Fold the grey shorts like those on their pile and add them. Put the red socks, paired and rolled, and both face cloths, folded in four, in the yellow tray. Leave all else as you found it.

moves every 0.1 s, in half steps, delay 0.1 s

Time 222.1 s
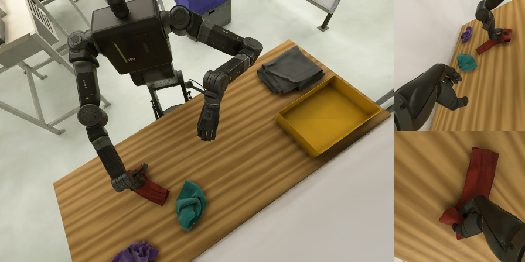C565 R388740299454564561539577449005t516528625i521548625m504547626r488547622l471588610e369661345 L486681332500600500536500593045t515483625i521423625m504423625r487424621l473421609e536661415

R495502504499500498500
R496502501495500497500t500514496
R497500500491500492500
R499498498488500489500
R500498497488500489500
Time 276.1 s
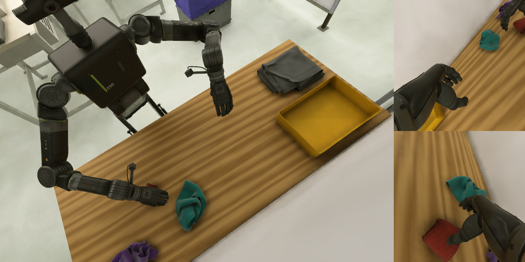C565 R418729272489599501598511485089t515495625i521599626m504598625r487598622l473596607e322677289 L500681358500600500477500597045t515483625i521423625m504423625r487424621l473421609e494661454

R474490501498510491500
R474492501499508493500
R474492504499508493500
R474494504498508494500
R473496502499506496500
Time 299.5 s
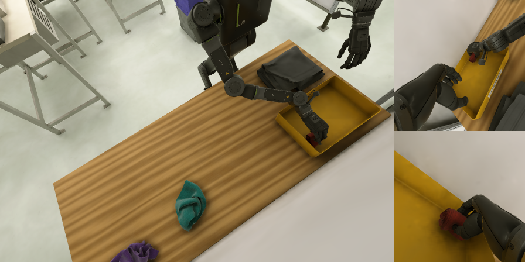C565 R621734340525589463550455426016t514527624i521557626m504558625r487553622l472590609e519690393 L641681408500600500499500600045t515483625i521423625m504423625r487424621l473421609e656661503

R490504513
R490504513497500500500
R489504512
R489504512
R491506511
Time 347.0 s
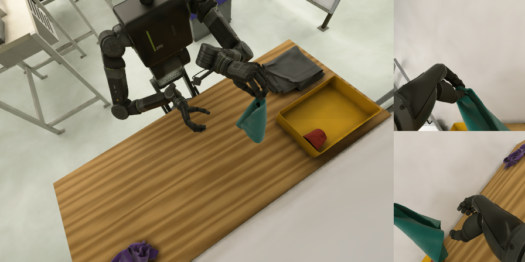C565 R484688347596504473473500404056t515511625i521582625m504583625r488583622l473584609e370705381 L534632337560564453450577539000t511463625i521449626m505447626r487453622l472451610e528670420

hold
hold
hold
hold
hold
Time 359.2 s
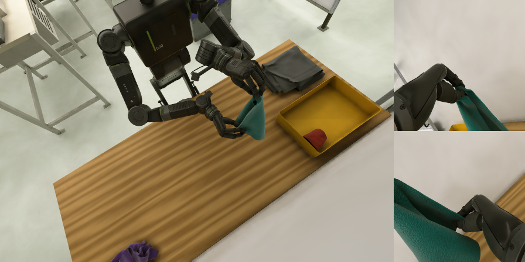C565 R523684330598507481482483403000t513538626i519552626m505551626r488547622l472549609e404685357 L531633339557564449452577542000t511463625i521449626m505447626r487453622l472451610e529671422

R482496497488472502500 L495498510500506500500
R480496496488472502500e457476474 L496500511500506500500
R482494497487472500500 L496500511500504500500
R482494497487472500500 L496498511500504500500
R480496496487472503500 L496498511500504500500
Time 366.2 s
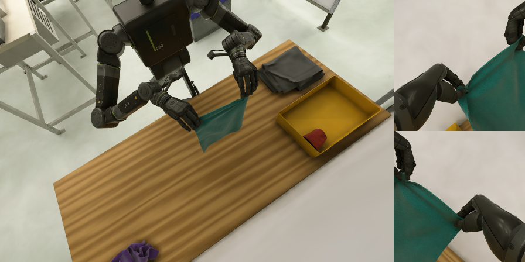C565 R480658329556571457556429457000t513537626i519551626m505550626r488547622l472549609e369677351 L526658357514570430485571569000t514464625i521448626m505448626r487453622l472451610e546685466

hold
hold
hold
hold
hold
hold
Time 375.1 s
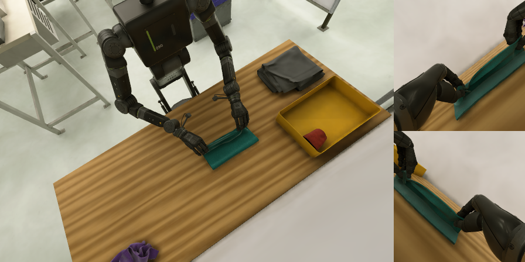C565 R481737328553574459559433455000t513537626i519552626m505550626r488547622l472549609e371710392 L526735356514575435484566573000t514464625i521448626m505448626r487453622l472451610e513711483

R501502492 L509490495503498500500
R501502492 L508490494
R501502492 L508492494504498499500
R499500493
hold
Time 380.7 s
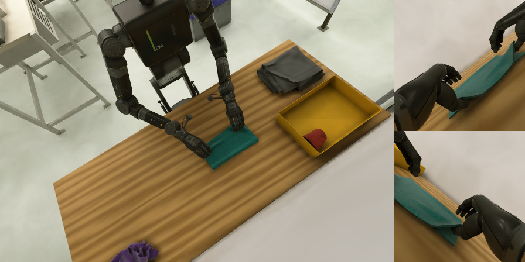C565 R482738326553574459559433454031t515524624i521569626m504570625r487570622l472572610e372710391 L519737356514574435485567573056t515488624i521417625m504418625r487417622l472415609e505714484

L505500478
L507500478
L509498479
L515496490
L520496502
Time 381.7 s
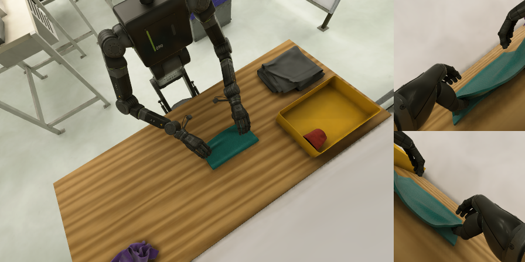C565 R482738326553574459559433454031t515524624i521569626m504570625r487570622l472572610e373710391 L528737354514574435485567573056t515488624i521417625m504418625r487417622l472415609e512711481

L520498514
L520496514
L517496514
L511498509
L503498503
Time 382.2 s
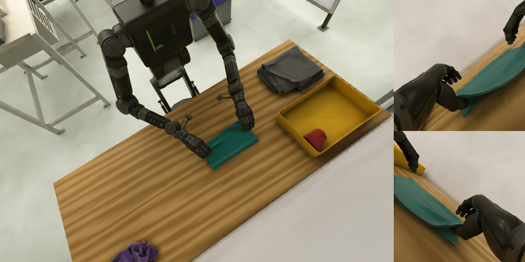C565 R482738326553574459559433454031t515524624i521569626m504570625r487570622l472572610e372710391 L532736358514574435485567573056t515488624i521417625m504418625r487417622l472415609e515710484

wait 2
R498500501t500505500i500494500m500495500r500494500l500495500 L498500501t500495500i500506500m500505500r500505500l500504500
R497502503 L498502504
R495504504i500494500m500495500r500494500l500495500 L500502506t500495500m500505500r500505500l500504500
R495504504t500504500i500494500m500495500r500494500l500494500 L500502506t500496500i500505500m500505500r500505500l500503500
R497502503t500504500i500494500m500495500r500494500l500494500 L498502504t500496500m500505500r500505500l500504500
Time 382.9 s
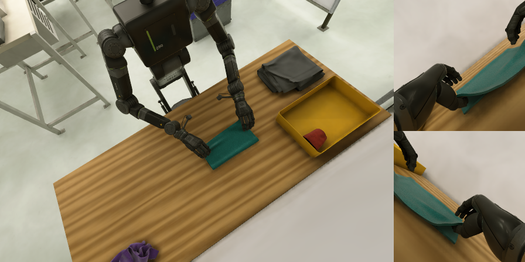C565 R481739326553574459559433454017t515530624i521561626m504563625r487561622l472564610e372711392 L532737359514574435485567573043t515482624i521425625m504425625r487424622l472421610e515710485

R497502503i500494500m500495500r500494500l500494500 L498502504t500496500i500504500m500505500r500505500
R497504503t500504500i500494500m500495500r500494500l500494500 L498504504t500496500i500504500m500505500r500505500l500504500
R495504504t500504500i500494500m500495500r500494500l500494500 L500504506t500496500m500504500r500505500l500503500
R494504502t500504500i500493499m500495500r500494499l500494500 L500502506t500496500i500503500m500504500r500505500l500504500
R496502501t500504500i500493499m500494500r500494499l500494499 L498502504t500496500i500503500m500504500r500505500l500504500
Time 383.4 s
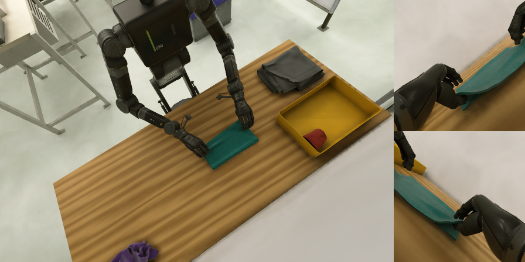C565 R480740327553574459559433454004t515535624i521552626m504556626r487553622l472556610e372711394 L532738360514574435485567573032t515477624i521430625m504431625r487431622l472426610e514710486

R498500501t500504500i500494499m500494500r500494500l501494499 L498502504t500496500i500503500m500504500r500505500l500504500
Rt500506500m500494500l501495500 L498502504t500496500i500503500m500504500r500505500l500504500
Rt500507499m500494499 L498502504t500495500i500503500m500504500r500505500l500505500
Rt500509498i499495498m500497499 L498502504t500495500i500503500m500504500r500505500l500505500
Rt502519494i498489496m501494497 L500502506t500495500i500503500m500504500r500505500l500506500
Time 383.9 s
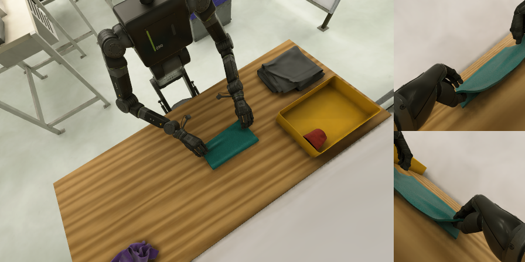C565 R480740327553574459559433454000t515535626i522550625m503549626r487547622l473549610e372711394 L531739361514574435485567573018t515470624i521435625m504438625r487440622l472434610e513710487

Rt503529488i497485493m501492495 L500502506t500496500i500503500m500505500r500505500l500506500
Rt503531487i497484493 L500504506t500495500i500503500m500505500r500505500l500506500
L498502504t500495500i500503500m500505500r500505500l500506500
Ri494486494 L498502504t500495500i500503500m500505500r500505500l500506500
Rm502492496 Lt500495500i500503500m500505500r500505500l501506500
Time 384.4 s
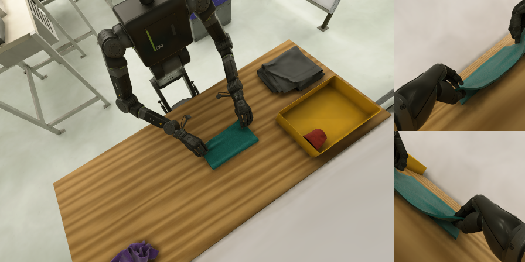C565 R480740327553574459559433454000t515537625i523547625m503549626r487547622l473549610e372711394 L531740363514574435485567573006t515463625i521439625m504446625r487448622l472443610e512711488

Lt500495500i500504501m500505500r500505500l501506500
Lt500495500m500505500r500505500l500506500
Lt500493499i500505500m500506499l500505499
Lt500492499i500507499m500506499
Lt500496499i500507500m500503499
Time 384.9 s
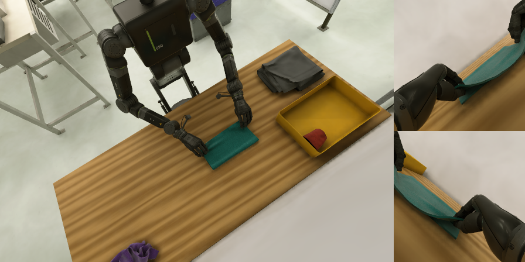C565 R480740327553574459559433454000t515537625i523547625m504549626r487547622l473549610e372711394 L531740363514574435485567573001t515462626i521444626m504448627r487453622l472451609e512711489

Li500507499m500503498
Li500508498
Lt500487496i499506498m501506497
Lt501477492i498510496m501508497
Lt503468486i498514493m501510495
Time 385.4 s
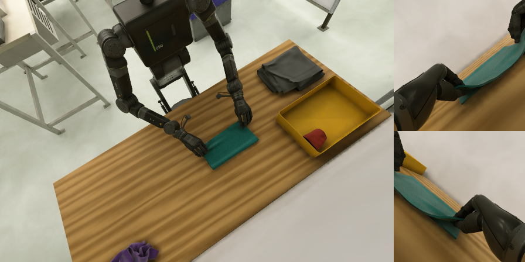C565 R480740327553574459559433454000t515537625i523547625m504550626r487547622l473549610e372711394 L531740363514574435485567573000t516463626i521448626m504449626r487453622l472451609e512711488

Lt503468486i498515493m501510495
hold
hold
hold
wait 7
R503488495 L503486495
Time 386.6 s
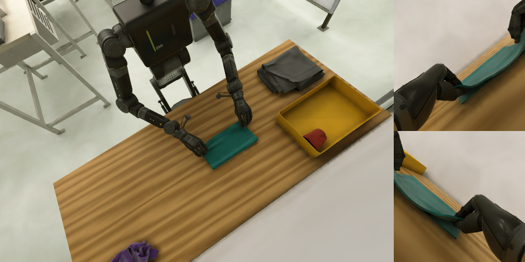C565 R480740327553574459559433454000t515537625i523547625m504549626r487547622l473549610e372711394 L531740363514574435485567573000t515460625i517447626m504450626r487453622l472451609e512711488

R507476486 L508474488
R511470482 L511470482
R510472481 L511472482
R511472482 L513472481
R513472481 L513474481
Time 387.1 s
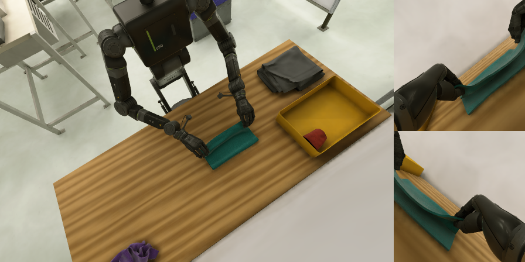C565 R482734323553574459559433454000t515537625i523547625m504550626r487547622l473549610e372708386 L534733359514574435485567573000t515460625i517447626m504450626r487453622l472451609e518708485

R513474478 L513474478e530486480
R512478477500500503500 L513476478503500500500
R515478477502500506500 L515478477507500502500
R516480476505500506500 L516480476507500502500
R515480474505500506500 L515480474507500502500
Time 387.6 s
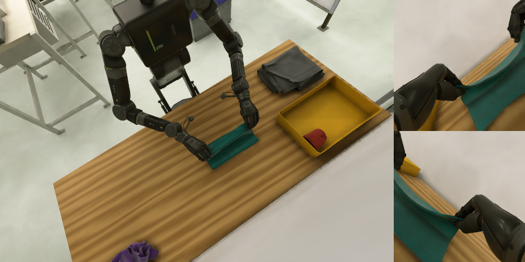C565 R486728317550577460561436453000t515537625i523547625m504549626r487547622l473549610e374703376 L538727352514577437484564575000t515460625i517447626m504450626r487453622l472451609e527703479

R515482474506500508500 L515480474510500502500
R518482474506500508500 L515480474513500502500
R515484477506500508500e516464454 L515484477510500502500
R505496490501500502500e507486484 L505500493500500500500
R495510507495500494500e498516520 L492516512492500499500
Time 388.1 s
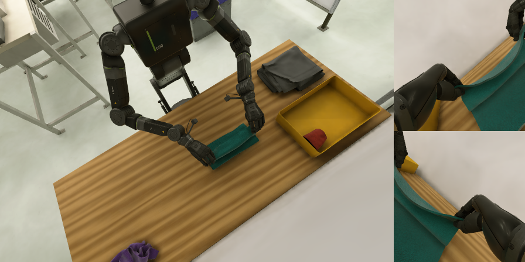C565 R490725310546581464564441450000t515537625i523548625m504549626r487547622l473549610e378696366 L542725346512581443483559579000t515460625i517447626m504450626r487453622l472451609e534697472

R488522520494500492500e494534542 L485522523487500498500
R487524522492500491500 L485522523489500496500
R487526519492500491500 L486526520490500498500
R487528519494500492500 L490526519490500498500
R487526519 L488526520
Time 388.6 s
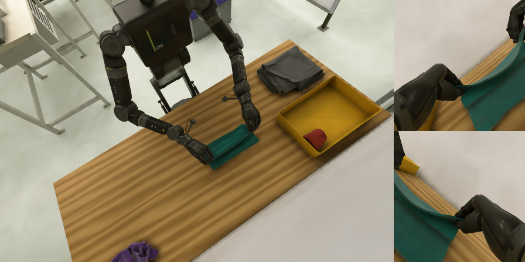C565 R487732315552575459559434454000t515537625i523548625m504549626r487547622l473549610e377705379 L538731352514575435484566573000t515460625i517447626m504450626r487453622l472451609e523706478

R487524519 L487524519
R487524519 L487524519
R487524522 L486524520
R486522520 L487522522
R487522519 L487520519
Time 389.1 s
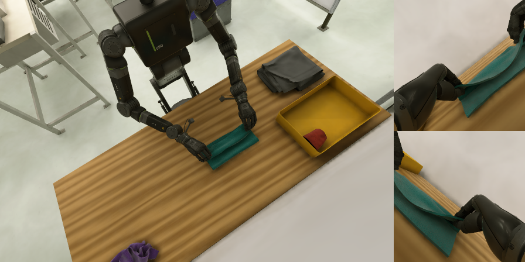C565 R484739321552575459559433455000t515537625i523548625m504549626r487547622l473549610e376709388 L535738357514574435484567573000t515460625i517447626m504450626r487453622l472451609e517709483

R492512512 L492512512
hold
hold
hold
hold
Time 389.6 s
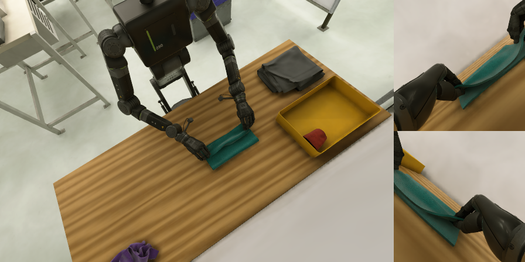C565 R483740322552575459559433455000t515537625i523548625m504550626r487547622l473549610e375710390 L534740359514574435484567573000t515460625i517447626m504450626r487453622l472451609e515710484

R497500505 L497498505
R492500512 L493498511
R490498516 L492498512
R489496515 L492498512
R490500513 L492500512
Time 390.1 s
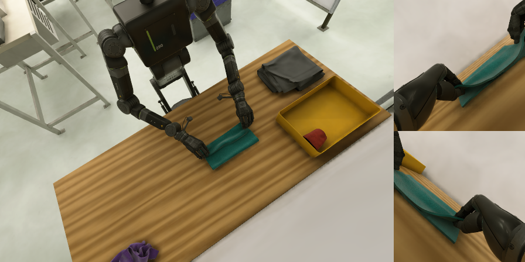C565 R481740325552575459559433455000t515537625i523548625m504550626r487547622l473549610e373711392 L532740361514574434484567573000t515460625i517447626m504450626r487453622l472451609e514710487

R492500512 L493500511
R497500508
R498498504
L500498500
hold
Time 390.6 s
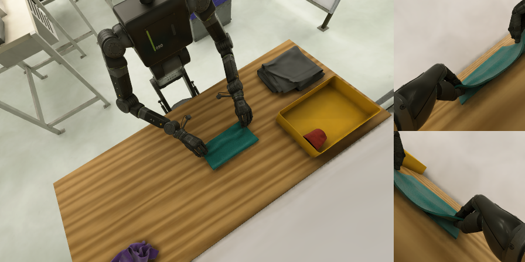C565 R480740327552575459559433455000t515537625i523548625m504549626r487547622l473549610e372711394 L531740362514574435484567573000t515460625i517447626m504450626r487453622l472451609e513710488

Rt503529488r500501500 Lt503471487r500499500
R502498499t502519492i497495498m500498497r500506500l498505500 L500498497t502481492i503509496m500502497r500494500l499495501
R503496497t501501497i498509500m500511500r499517502l498515501 Lt501500497i502495499m500491498r499485501l498485501
R505496496t501489499i499518501m500514500r500519501l499523501 L500496494t500514499i503486500m500483499r500482500l500479501
R505496496t501486500i499518500m500518500r500519501l501516500 L500496494t499517500i501485500r501487500l501484500
R503496497t501486501i500516500r501509499 L502496496t499516501i501488500m500488501r501492499
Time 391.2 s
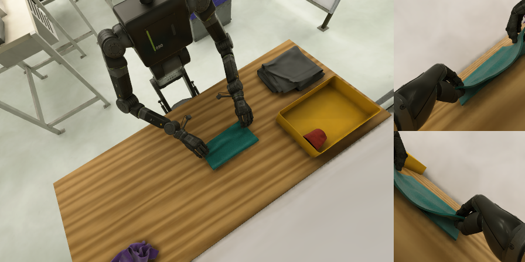C565 R481740326552575459559433455019t515529624i521563626m504563626r487566623l471569610e373711393 L532739361514574434484567573020t515470624i521435626m504435625r487436622l472431610e513710487

R503496497t500494501i500507500m500506500r500503498l501503499 L502498496t500506500i500496500m500495500r500494500l501497499
R503496497t500499500i500502500 L502496496
R503496497 L499496496
R505496496i500499500 L499496496
R503496497 L500496494
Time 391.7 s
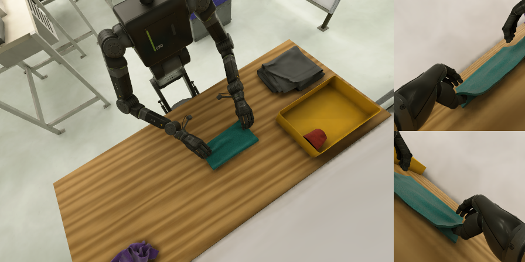C565 R482739325552575459559433455031t515524624i521570626m504570626r487569621l472572610e373711392 L532739360514574435484567573031t515476624i521431626m504430625r487430622l473429609e514710486

R502496499
hold
hold
hold
R488500513 L493498516
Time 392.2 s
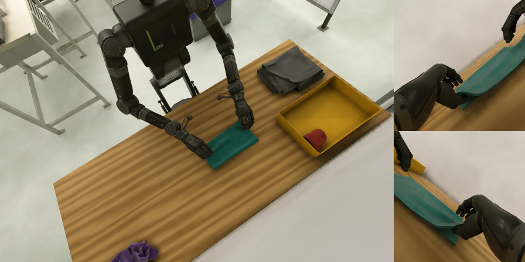C565 R482739325552575459559433455030t515524624i521569626m504570626r487569621l472572610e373711391 L532739360514574435484567573031t515476624i521431626m504430625r487430622l473429609e514710486

R474500528 L486498533
R468498533 L484498540
R468498530 L487498540
R467498526501498502500 L491498539
R466494519504494505500 L496498538503500500500
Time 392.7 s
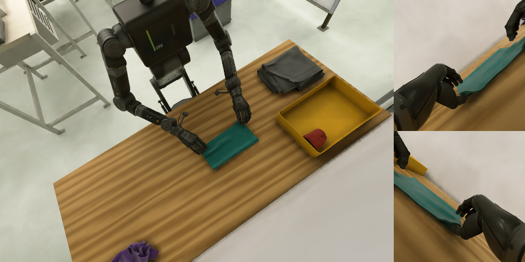C565 R473739334552575460560434455030t515524624i521569626m504570626r487569621l472572610e365710398 L529738371514574435484567573031t515476624i521431626m504430625r487430622l473429609e511710496

R469486510508488512500 L497490534510502502500
R470476502510484518500 L499482533517506504500
R469470498511484519500 L502474527518506503500
R472468495513486518500 L505470525518506503500
R474464494510486515500 L505466522517504504500e576446509
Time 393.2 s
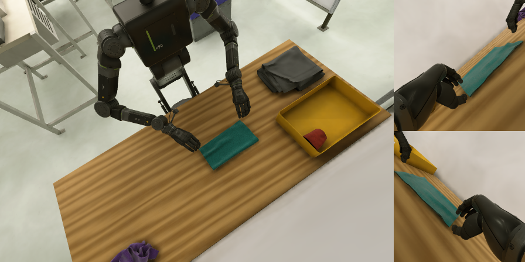C565 R465733334545585472574447458030t515524624i521569626m504569626r487569621l472572610e350693376 L528734379510583444486556581031t515476624i521431626m504430625r487430622l473429609e525700503

R475462492507488515500 L507464518515504503500e569446504
R479460491509488513500 L507462515513504502500
R481460490508488512500 L509460513513504502500
R480460488508490512500 L510462512513504502500
R482462489506492510500 L511464509511504501500
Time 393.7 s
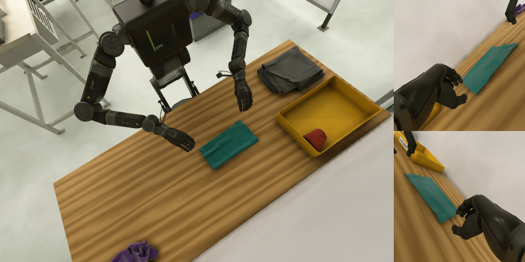C565 R459723333537591483584459463030t515524624i521569626m504569626r487569621l472572610e345673361 L531724383507589455488545588031t515476624i521431626m504430625r487430622l473429609e541687503

R489476491504494507500 L505476506
R496492498 L501490502501502502500
Re500492494
L501498502
hold
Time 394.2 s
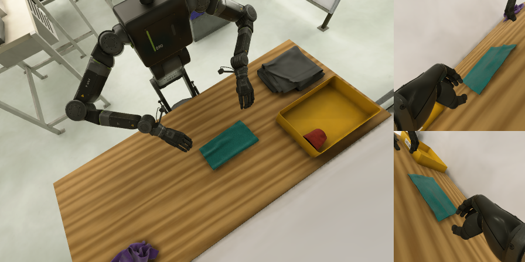C565 R457720332534593485586463464030t515524624i521569626m504569626r487569621l472572610e344667358 L531721384505590457489543590031t515476624i521431626m504430625r487430622l473429609e544683503

R504498499t500502500i500496500m500497500r500498500l500497500 L502498496503500500500t500498500i500504500m500503500r500503500l500503500
R526502494504504505500t500504500i500494500m500494500r500496500l500495500 L505502475508498501500t500495500i500506500m500505500r500506500l500505500
R548506488506508510500t500504500i500494500l500495500 L509506453515496503500i500506500l500505500
R558510485507510515500t500504500i500495500m500494500r500496500l500495500 L510510444518496503500t500496500i500505500m500505500r500506500l500505500
R558512482507512515500t500504500r500496500l500495500 L512512443518496503500t500497500m500505500l500504500
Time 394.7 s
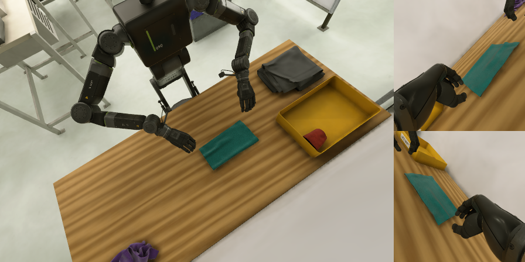C565 R465722329527595487586470459020t515528624i521563626m504563626r487565621l472567610e354670353 L533723376505594467486534593020t515471624i521437626m504436625r487436622l472434609e546685492

R557514483507512515500t500504500r500496500 L509514445518496503500t500497500
R552516484507510515500t500501500i500498500 L508514448518496503500t500499500i500501500m501500500
R551518483507510515500t500505499i500496499m500498499 L507516449518496503500t500496499i500503499m500501500
R553520482509512513500t500501500i500500499m500500499 L506518448518496503500t500499500i500501500
R551522480507512515500i500501500 L506520448518496503500t500498500i500501500
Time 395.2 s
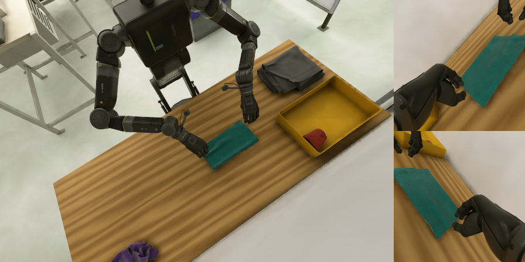C565 R481728324511599494584487447011t515533624i521559625m504560625r487561621l472563610e375674349 L535729361502599486482514597013t515468624i521440625m504440625r487439622l472437609e545687471

R548524480507510515500m500501500 L507522449518494503500t500495499i500503499m500502499
R546524480507510515500 L504524452521494503500t500499500i500499500m500499500
R544526478509512516500e584494500 L502526453520496504500m500499500
R542530478510512515500e586492503 L502528456518496503500
R536534477510512515500 L503530461518494503500
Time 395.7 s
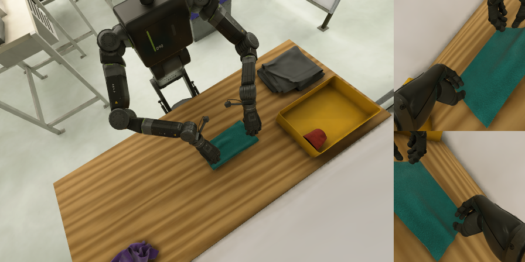C565 R493737318496600503578505438013t515533624i521561626m504561625r487561621l472563610e397674348 L537737348499600505477495597012t515466624i521439625m504439625r487439622l472437609e539686450

R521526487506508510500 L501524476
R507514496 L499516493503498500500
R497510503 L498512504
R497510503 L498510504
R498512501 L498510501
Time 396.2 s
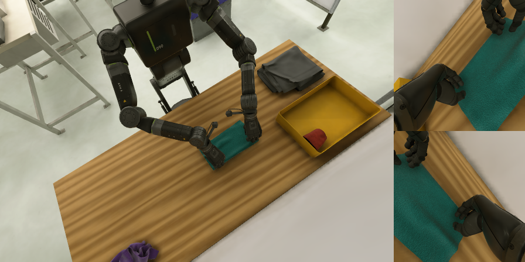C565 R495741317493600505577509436013t515533624i521561626m504561625r487561621l472563610e404675350 L537742346498600508475491597012t515466624i521439625m504439625r487439622l472437609e536686445

R500512500 L500510500
R500506497 L502506496
R502500496 L503502495
R503498495i500501500 L505498493
R503500495m500501501 L505498490
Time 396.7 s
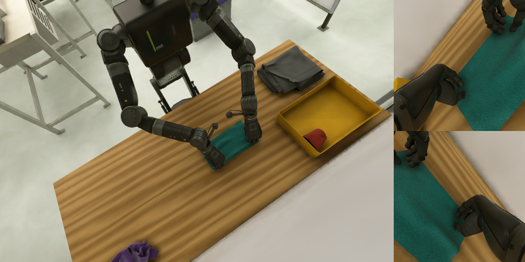C565 R495743315493600505577509436013t515533624i521560625m504560625r487561621l472563610e406675351 L538743345498600508475492597012t515467624i521440625m504440625r487439622l472437609e535686443

R503500495 L505500490m500499501
R503498495 L506500492i501498500
R503498495i500502500 L506498492
R503498495 L506498492
R503498495 L503500492i500498501
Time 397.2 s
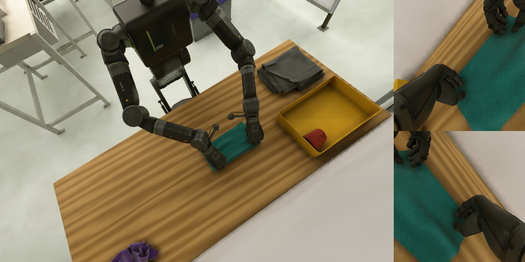C565 R496743314493600505577509436013t515533624i521561625m504560625r487561621l472563610e408675351 L539743342498600508475491597012t515467624i521440625m504440625r487439622l472437609e534685440

R503498495i500501501m500502501 L503500492
R502500493i500501501 L503498492
R502500496 L505500493
R502498499 L503500495m500498501
hold
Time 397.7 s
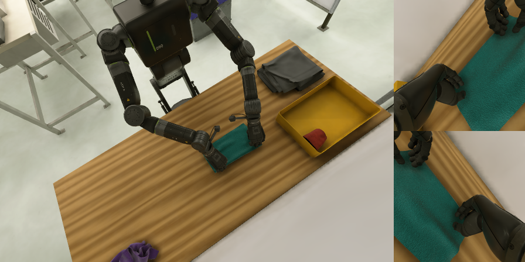C565 R497743312493600505577509436013t515533624i521561626m504561625r487561621l472563610e410675351 L541743340498600508475492597012t515467624i521440625m504440625r487439622l472437609e533684438

hold
R498500501 Li500497501
R498500501499500498500 L500498503499500498500
R499498498491500489500 L501496502486500496500m500498500
R499494498486500480500 L503496500476500494500e513514534
R502494496490500485500 L503496497483500496500
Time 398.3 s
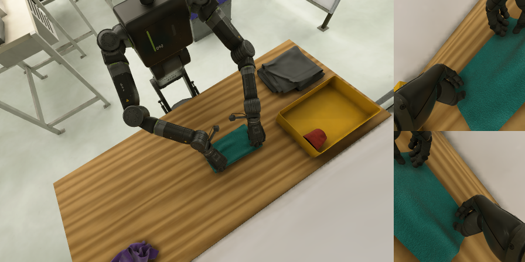C565 R498742312500600499577500436014t515533624i521561626m504561626r487561621l472563610e405676351 L541743340500600499475501597013t515467624i521438626m504438625r487439622l472437609e535686442

R505496493m500501500 L502496493
R505498490i500500499m500500499 L505496490i500501499m500501500
R505498490m500499499 L507498489
R505498490i500499500m500499500 L507496489
R506496492 L505496490i500501500
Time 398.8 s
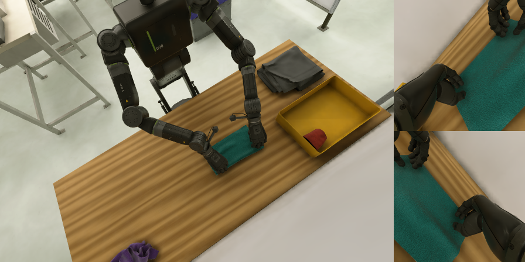C565 R500742309503600498577497436014t515533624i521561625m504561625r487561621l472563610e407676351 L543742336501600497475503597013t515467624i521439625m504439625r487439622l472437609e534685440

R505496490t500503499r500496500l500496500 L506496492
R505498490t500508498i500497499m500498499r500495501l500495500 L506498492
R505498493t500506499i500498499 L505498490
R505496493t500502500i500500499m500499500 L505498490
R505496490i500501500 L505496490
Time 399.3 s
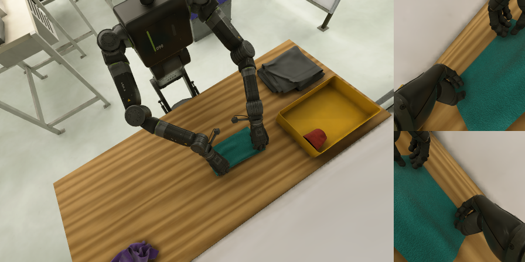C565 R501742306502600498577497436006t515538623i521559624m504559625r487556622l472558610e410675352 L545742334501600497475503597013t515467624i521440625m504439625r487439622l472437609e533683437

R505498490t500498501r500499500 L505496490
R506498492i500501501l500499500 L506498492
R505498493 L505498493
R502496496r500499500 L502498496
Ri500499500l500499500
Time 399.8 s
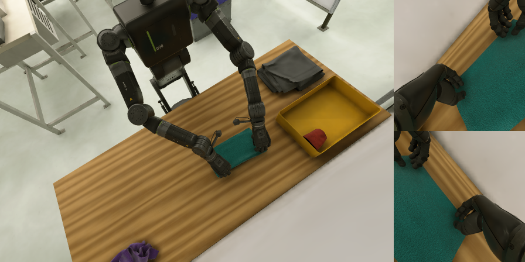C565 R503742304502600498577497436008t515536624i521560625m504559625r487555622l472557610e414675353 L546742331501600497475503597013t515467624i521440625m504439625r487439622l472437609e532682434

R498498501
L498496501
Rr500499500
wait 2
R498496504
L497496503
R497498503
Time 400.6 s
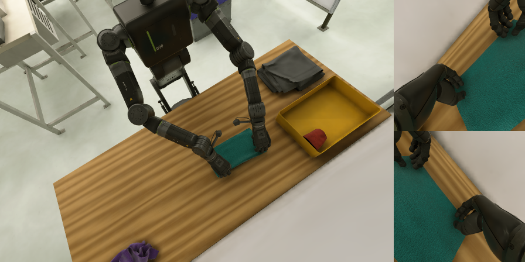C565 R503742304503600498577497436008t515536624i521559625m504559625r487554622l472556610e413675353 L546742331501600497475503597013t515467624i521440625m504439625r487439622l472437609e532682434

hold
hold
R488466508497498497500t500498500i500502500m500501500r500502500l500502500 L493468511500510500500t500506500i500494500m500495500r500494500l500494500
R475436514495494494500t500489501i500510501m500510501r500512501l498511502e438482471 L487440519500520500500t500512500i500488500m500489500r500489500l500490500
R460426521494494492500t500478501i500519501m500516501r500524501l499522501 L483440523499526498500t500516500i500484500m500484500r500489500l500487501
R453434525494494492500t500476500i500522500m500518500r500526499l501523500 L478458524500530500500t500518500i500483500m500483500r500487500l500483500
